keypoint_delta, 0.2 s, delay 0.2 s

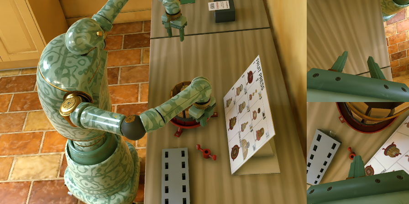R 24 1338 1064, 0 100 0, 70 0 71, 0. L -64 1287 1567, 0 100 0, -83 0 56, 56. Base. Camera 1489, -10 74 67, 99 13 0

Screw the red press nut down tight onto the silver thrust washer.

R502538455465499465533499535 L500500500 B500500500
